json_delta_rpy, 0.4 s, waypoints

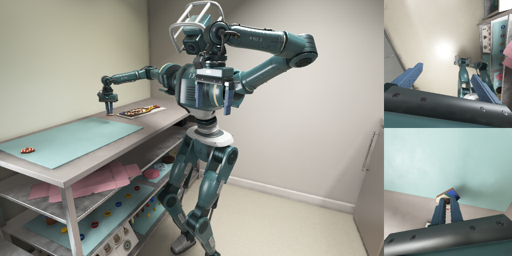R 278 -607 945, 0 0 -100, 75 -66 0, 11. L 318 375 1180, 0 0 -100, 0 -100 0, 110. Base. Camera 801 833 1335, -62 -71 -32, -76 65 3

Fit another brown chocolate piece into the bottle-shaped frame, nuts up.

{"right": {"position": {"x": -97.4, "y": -74.8, "z": 6.2}, "rotation": {"roll": 0.2, "pitch": -0.1, "yaw": -27.8}, "grip": 0.09}, "left": {"position": {"x": -0.1, "y": 0.1, "z": 0.0}}, "base": {"forward": 0.2, "left": 0.1, "turn_left": 0.0}}
